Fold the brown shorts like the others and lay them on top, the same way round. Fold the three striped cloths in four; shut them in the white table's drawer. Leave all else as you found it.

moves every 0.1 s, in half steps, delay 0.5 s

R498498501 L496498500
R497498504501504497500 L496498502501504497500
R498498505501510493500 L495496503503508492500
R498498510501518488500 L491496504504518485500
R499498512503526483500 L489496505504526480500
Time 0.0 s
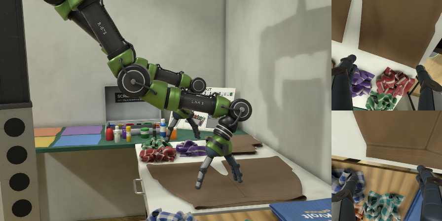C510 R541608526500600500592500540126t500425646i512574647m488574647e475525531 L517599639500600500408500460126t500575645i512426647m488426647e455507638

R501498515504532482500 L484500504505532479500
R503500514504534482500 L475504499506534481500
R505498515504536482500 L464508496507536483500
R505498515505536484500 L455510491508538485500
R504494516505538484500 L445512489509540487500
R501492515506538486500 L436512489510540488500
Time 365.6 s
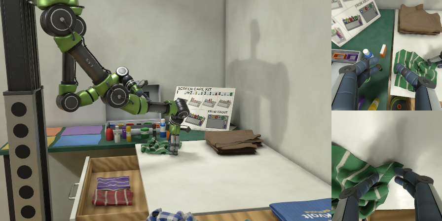C510 R505628689486599497520500402033t500474645i512524646m488524647e444550633 L477580750564574518517509402036t500527646i512474647m488475646e372566710

R504502500500532500500
R504504500500530500500
R504502500500530500500
R504502500499530498500
R504502500499532498500i500502501
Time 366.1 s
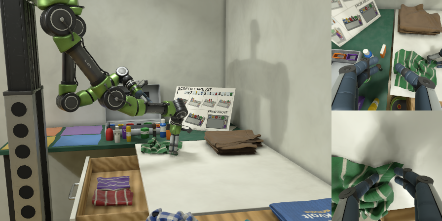C510 R506628690485599500498500400033t500474645i512524646m488524647e441552632 L477580750564574518517509402036t500527646i512474647m488475646e372566710

R504504498500532500500
R504504498500526500500
R501504497500516500500
hold
hold
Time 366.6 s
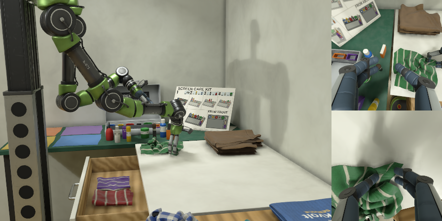C510 R508629690486599503476500403033t500474645i512524646m488524647e438554630 L477580750564574518517509402036t500527646i512474647m488475646e372566710

hold
R498504496
R501502484
R504504471i500503501
R505504462
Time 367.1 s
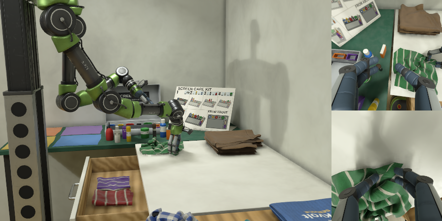C510 R509629690487599505463500407033t500474645i512524646m488524647e436555630 L477580750564574518517509402036t500527646i512474647m488475646e372566710

R505504457
R506506454
R506506454i500504501
R506506454
R505506453
R505506453i500505501
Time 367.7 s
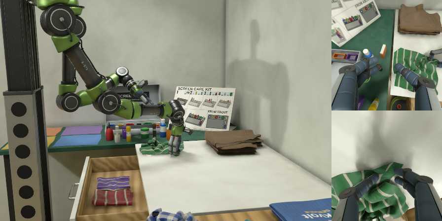C510 R509629687487599505463500407033t500474645i512523646m488524647e436556628 L477580750564574518517509402036t500527646i512474647m488475646e372566710

R505506453
R506506454i500506502
R506506454t500501500
R506506454
R506506454
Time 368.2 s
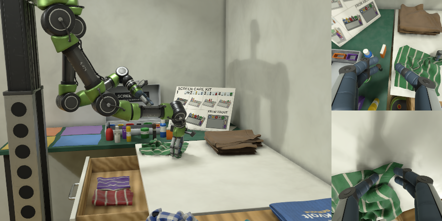C510 R512629678487599505463500407033t500474645i512523646m488524647e435557625 L477580750564574518517509402036t500527646i512474647m488475646e372566710

R506506454
R506508454
R505506453i500506502
R505506453
R505506453
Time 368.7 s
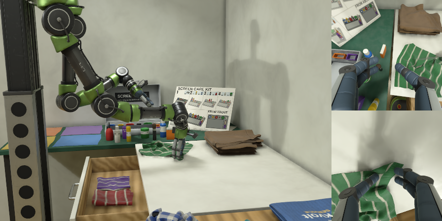C510 R514629669487599505463500407033t500474645i512524646m488524647e435558621 L477580750564574518517509402036t500527646i512474647m488475646e372566710

R505506457
R502506468
hold
hold
hold
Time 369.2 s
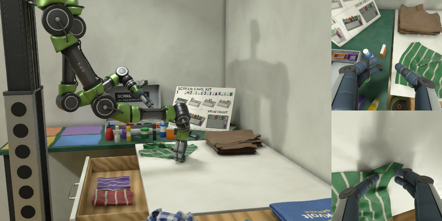C510 R515629661487599505463500407033t500474645i512524646m488524647e435558618 L477580750564574518517509402036t500527646i512474647m488475646e372566710

Ri500507503
hold
hold
hold
R498506496
hold
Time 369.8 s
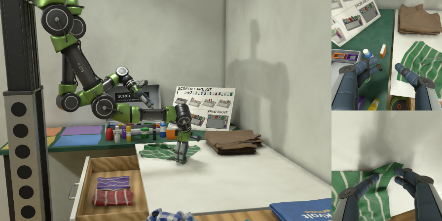C510 R516629656487599505463500407033t500474645i512524646m488524647e435558617 L477580750564574518517509402036t500527646i512474647m488475646e372566710

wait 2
Rt500505500i500496500m500495500
Ri500494500
Rt500505500m500495500
R496504497t500505500i500494500m500495500
Rt500505500i500495500m500495500
R497504499t500505500i500495500m500495500
Rt500505500i500496500m500495500
Rt500505500i500496501m500495500
Rt500505500i500496501m500495500
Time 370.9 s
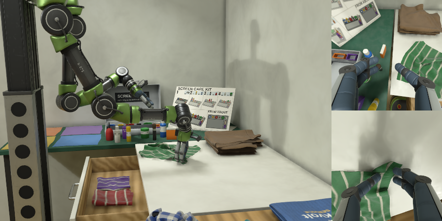C510 R516629656487599504463499407024t500479645i512521647m488520647e435558617 L477580749564574518517509402036t500527646i512474647m488475646e372566710

Rt500505500i500496501m500495500
R497506499t500505500i500496500m500494500
Rt500505500i500496500m500494500
Rt500505500i500496501m500494500
Rt500506500m500494500
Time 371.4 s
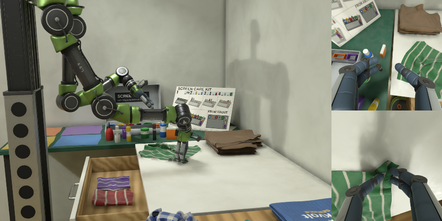C510 R516629656487599505463499407010t500486645i512514646m488513647e435558616 L477580749564574518517509402036t500527646i512474647m488475646e372566710

R496504497t500506499i500501500m500494499
Rt500503499i500498499m500498499
Rt500515492i500488495m500488494
Rt500526484i500479490m500479488
Rt500533477i500473486m500473484
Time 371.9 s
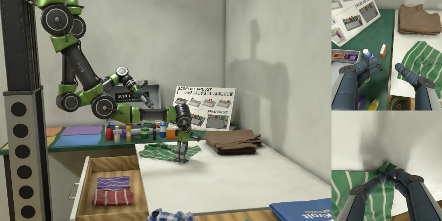C510 R516629656487599505463500407000t500492646i512509647m488506647e435558616 L477580749564574518517509402036t500527646i512474647m488475646e372566710

Rt500528480
R497502499i500479488
R497504499
hold
R497506499
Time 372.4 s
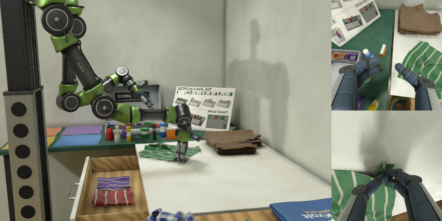C510 R516629656487599505463500407000t500498644i512505645m488502646e435558616 L477580750564574518517509402036t500527646i512474647m488475646e372567710

hold
hold
R497504499
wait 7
R497506499
hold
R497504499
hold
hold
hold
hold
hold
hold
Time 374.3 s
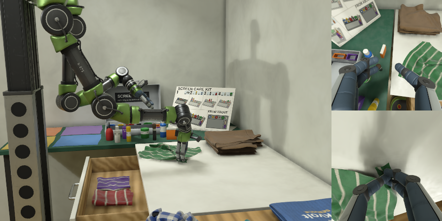C510 R516629656487599505463500407000t500500643i512502644m488501646e435558616 L477580749564574518517509402036t500527646i512474647m488475646e372566710

hold
R497500499t500521485i500483491m500481488 L501506493495496503500t500499500i500501500
R497496499t500504495i500498497m500497495 L504516485490492507500
R497490499t500482501i500516501m500517500 L507528474484486513500
R497482499t500476503i500520502m500520501 L508534467479480515500
R497476499t500473504i500520503m500521502 L509538464477478516500
R497474499t500485502m500514501 L507540465475476517500
R497474499t500495501 L508540467475476517500
R499476498 L509540469473476518500
R499476498t500501500 L509540473473478518500
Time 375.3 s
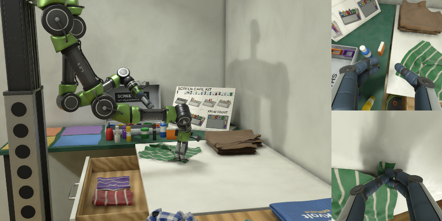C510 R516628656487599505463499407000t500493642i512509644m488507645e435559616 L478583747560578517522504402034t500526645i512475647m488475646e372567710

R499478498 L510538475475476517500
R499476498500496496500 L509536478479474517500
R496476497498490492500 L508534480485470514500
R496476493499486489500 L506534481487468515500
R496476491499486489500 L507532483489466514500
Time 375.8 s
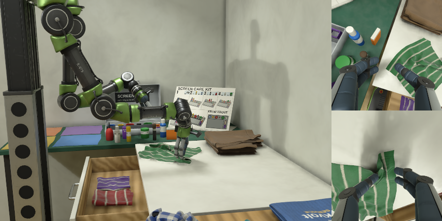C510 R516623656487599505463500407034t500473646i512524647m488525646e434559616 L480592740547588511539491408034t500526645i512475647m488475646e372567712

R498476487498486487500 L508532485492464515500
R499476485498486487500 L509530487492464515500
R499478480496486488500 L509530487492466515500
R498478479497486490500 L507530487489466514500
R497478477499486489500 L507532487491466513500
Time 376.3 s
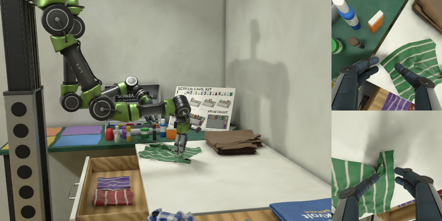C510 R516619655491600504468501405034t500474646i512525647m488525646e432560616 L482600736534594507558485420034t500526645i512475647m488475646e374567713

R498476474499484489500 L505534488492466515500
R497476472498484487500 L505536488492466515500
R498476470498484487500 L505538488490466516500
R496476464498480487500 L504544491492466515500
R496476457500474487500 L503548492494470514500
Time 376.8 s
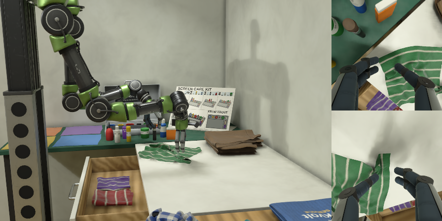C510 R516614652499600502478501403034t500474646i512525647m488525646e429561615 L484607733521597507578488438034t500526645i512475647m488475646e376567715

R496476446502468486500 L503554492496472513500
R493476441502466486500 L503556492496474513500
R494478443501468488500 L501552493496476513500
R494482452500474491500 L500544496496482511500
R496488469 L499528498499488507500
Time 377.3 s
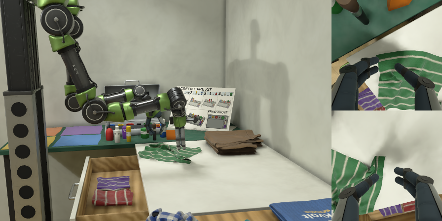C510 R516610646507600501488502401034t500474646i512525647m488525646e426562612 L485614731510599505590493458034t500526645i512475647m488475646e379567716

R496494484501492497500
hold
L497500499
hold
hold
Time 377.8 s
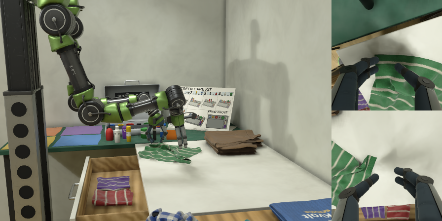C510 R516605635515599505511503401034t500474646i512525647m488525646e424563609 L485626729499600502597502475034t500526645i512475647m488475646e384567717

hold
L498504501
L498506501
L498508501
L497508499
L497508499
L497510499
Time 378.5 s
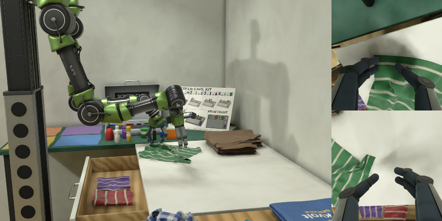C510 R516605633516599506515503401034t500474646i512525647m488525646e424563608 L485628729497600503597503478034t500526645i512475647m488475646e384567717

Lt500501500
hold
Lt500502501
hold
L496506500
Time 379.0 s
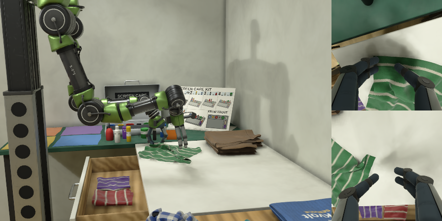C510 R516605633516598506515503401034t500474646i512525647m488525646e424563608 L485629729498600503597503478034t500525645i512475647m488475646e384567717

Lt500503501
hold
Lt500504502m500501501
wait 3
Lt500497501i500504500m500505500
Lt500495500i500505500m500506499
Lt500495500i500505500m500506500
L494506501t500494500i500505500m500506500
Lt500495500i500505500m500505500
L494506501t500495500i500505500m500506500
Lt500495500i500505500m500506500
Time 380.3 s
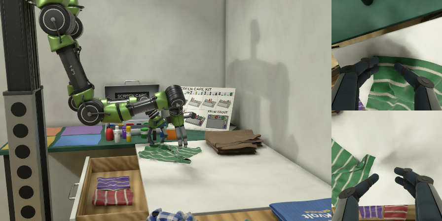C510 R516605633516598506515503401034t500474646i512525647m488525646e424563608 L485629729498600503597502478032t500525646i512475647m488476647e384567717

Lt500496500i500505500m500506500
L496508500t500496500i500505500m500506500
Lt500496500i500505500m500506500
L496506500t500496501i500505500m500505500
Lt500497501i500505500m500505500
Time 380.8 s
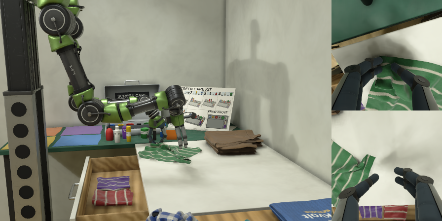C510 R516605633516598506514503401034t500474646i512525647m488525646e424563608 L485629729498600503597503478016t500517645i512483647m488484647e384567717

Lt500496501i500505500m500505500
L496508500t500495500i500505500m500505500
L496508500t500499500i500506500m500506500
Lt500501499i500507499
L496508500t500497499i500503499m500503499
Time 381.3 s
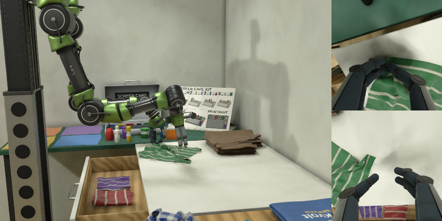C510 R516605633516598506515503401034t500474646i512525647m488525646e424563608 L485629729498600503597503478002t500510645i512490647m488493646e385567717

Lt500484493i500511494m500511494
L497506499t500473485i500520489m500519489
Lt500467478i500527484m500525484
Li500527484
L496506500m500521486
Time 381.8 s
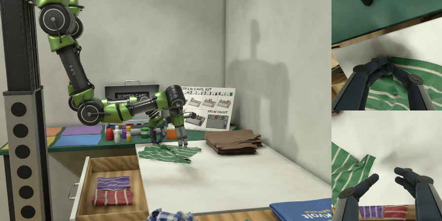C510 R516605633516598506515503401034t500474646i512525647m488525646e424563608 L485629729498600503597503478000t500509646i512494648m488497648e385567717

L496506500
hold
hold
L496508500
hold
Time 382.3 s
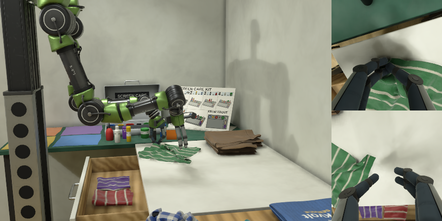C510 R516605633516599506514503401034t500474646i512525647m488525646e424563608 L485629729497600503597503478000t500506645i512494647m488502645e385567717

L496506500
hold
hold
L496508500
hold
L496506500
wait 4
L496508500
hold
hold
hold
L498494501
L496488500
L496480500
L496474500
L496472500m500519488
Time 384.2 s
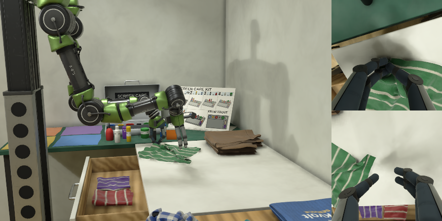C510 R516605633516598506515503401034t500474646i512525647m488525646e424563608 L485629729498600503597503478000t500506645i512494647m488502645e385567717

L497472499
L498480501
hold
hold
hold
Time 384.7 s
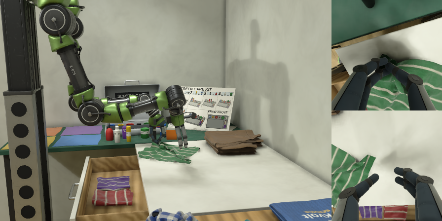C510 R516605634516599506515503401034t500474646i512525647m488525646e424563608 L485626729497600503597503478000t500506644i512494647m488503644e384567717

L501490497498502496500
L504478494497502495500
L508466489496504493500
L511456486497504490500
L513452482496506488500
L513450480496506487500
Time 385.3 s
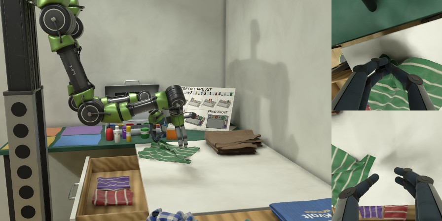C510 R516605634516599506514503401034t500474646i512525647m488525646e424563608 L485623729497600503597503478000t500506644i512494647m488503644e384567717

L514450479496506487500
L515450477495508489500
L517452476497508490500
L516452474497508490500
L517454471498508492500
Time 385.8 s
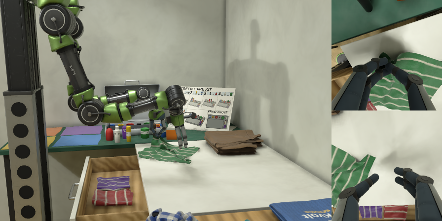C510 R516605634516599506515503401034t500474646i512525647m488525646e424563608 L487616727503600501597498475000t500506644i512494647m488503644e383567717

L516454470498510492500
L516456470498510492500
L516458470498508492500
L518458469498508492500
L517458467498508492500
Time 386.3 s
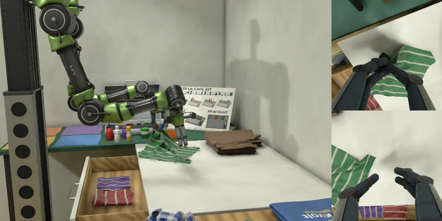C510 R516605634516599506514503401034t500474646i512525647m488525646e424563608 L491606723511599498595489470000t500506644i512494647m488503644e384567717

L516458465498510492500
L515460463498510492500
L515462463498510492500
L515462463498508492500
L516460461498508492500
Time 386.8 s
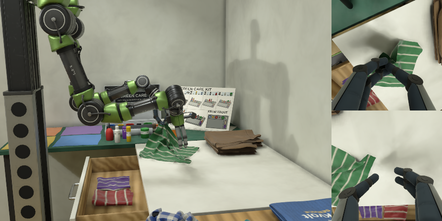C510 R516605633516599506514503401034t500474646i512525647m488525646e424563608 L495597716516599496592483464000t500506644i512494647m488503644e386567717

L516462461498508492500
L514462462498510492500t500470480
L513464460501510493500
L513464460501510493500
L514466457501508493500
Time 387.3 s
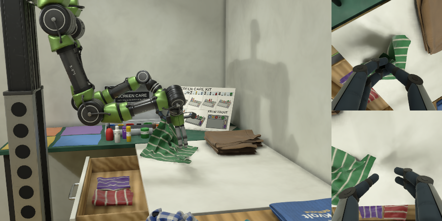C510 R516605633516599506515503401034t500474646i512525647m488525646e424563608 L499589709521597494588478458000t500506644i512494647m488503644e389567717

L513468458500508491500
L512468456500510491500
L511470454500510491500
L510470453501510493500
L510472453501508493500
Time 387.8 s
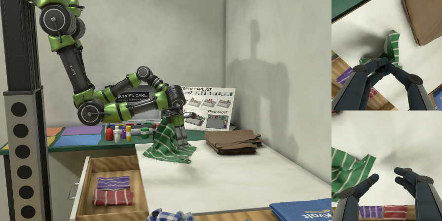C510 R516605633516599506514503401034t500474646i512525647m488525646e424563608 L503582700526596492584473453000t500505644i512494647m488503644e393566716

L509474451501508493500
L508474449499508494500
L506476450499508494500
L505480457499506494500
L504486467500504496500
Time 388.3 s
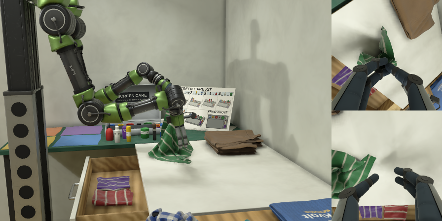C510 R516605633516599506514503401034t500474646i512525647m488525646e424563608 L506575691531595491579469447000t500505644i512494647m488503644e397566714

L501490479500504496500
hold
hold
L497498499500500500500
hold
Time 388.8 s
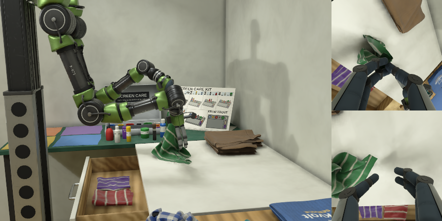C510 R516605633516599506514503401034t500474646i512525647m488525646e424563608 L508570681535593489574466443000t500505644i512494647m488503644e400565712

hold
hold
hold
L497492499501504497500
L497482499504508496500
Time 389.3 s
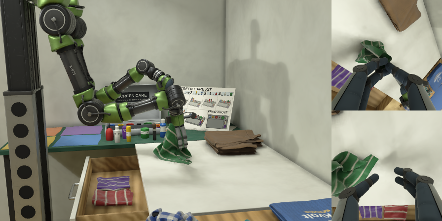C510 R516605633516599506515503401034t500474646i512525647m488525646e424563608 L508569678536593489573464442000t500505644i512494647m488503644e401565712

L496470497507514492500
L496462497511518490500
L498460496512520487500
L498458496512522487500
L498460496512522487500
L498462496513522487500
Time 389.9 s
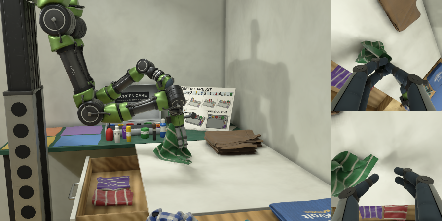C510 R516605633516599506514503401034t500474646i512525647m488525646e424563608 L508568678537592489572464440000t500505644i512494647m488503644e401565712

L498464496513522487500
L497466495513522487500
L498468496513520487500
L498468496514520488500
L499470498514520488500
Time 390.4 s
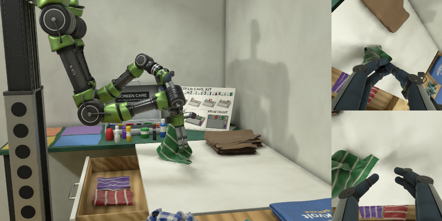C510 R516605633516599506515503401034t500474646i512525647m488525646e424563608 L508561677543590490559464428000t500505644i512494647m488503644e404564711

L501472497514520488500
L499476498513518489500
L499482498511514490500
L497488499
L497494499503504496500
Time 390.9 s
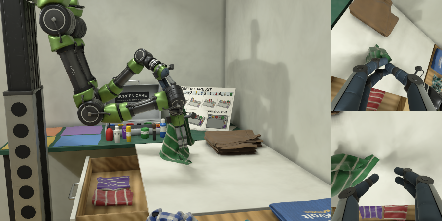C510 R516605633516599506514503401034t500474646i512525647m488525646e424563608 L509554676550586492544467417000t500505644i512494647m488503644e406564711

hold
L498498501
hold
hold
hold
